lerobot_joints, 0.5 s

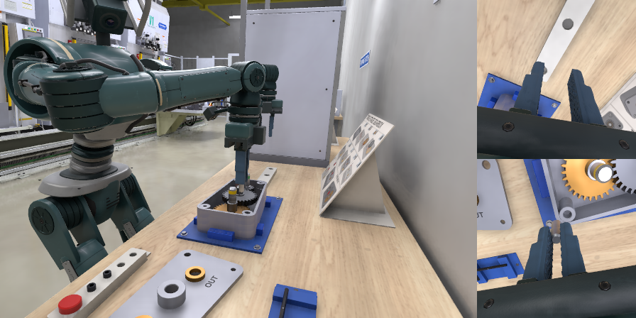R joints 83 35 -77 91 -96 100 -125, 500 -160 152, 0 -1 -100, 0 100 -1, 10. L joints 102 58 -96 102 -84 92 149, 461 288 184, 1 0 -100, 97 26 1, 28. Torso joints 417. Base. Camera 655 -733 338, -27 93 -24, 96 28 3
{"right_j1.pos": 83.1, "right_j2.pos": 34.8, "right_j3.pos": -77.0, "right_j4.pos": 90.9, "right_j5.pos": -95.7, "right_j6.pos": 99.6, "right_j7.pos": -125.0, "right_grip.pos": 9, "left_j1.pos": 101.6, "left_j2.pos": 57.7, "left_j3.pos": -95.9, "left_j4.pos": 101.6, "left_j5.pos": -83.6, "left_j6.pos": 92.3, "left_j7.pos": 148.7, "left_grip.pos": 25, "t1.pos": 417.0, "forward.pos": 0.0, "left.pos": 0.0, "turn_left.pos": 0.0}

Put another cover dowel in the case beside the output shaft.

{"right_j1.pos": 79.7, "right_j2.pos": 31.8, "right_j3.pos": -79.3, "right_j4.pos": 87.0, "right_j5.pos": -99.5, "right_j6.pos": 94.9, "right_j7.pos": -126.0, "right_grip.pos": 0, "left_j1.pos": 101.6, "left_j2.pos": 57.7, "left_j3.pos": -95.9, "left_j4.pos": 101.6, "left_j5.pos": -83.5, "left_j6.pos": 92.3, "left_j7.pos": 148.7, "left_grip.pos": 25, "t1.pos": 417.1, "forward.pos": -0.1, "left.pos": 0.2, "turn_left.pos": 0.0}
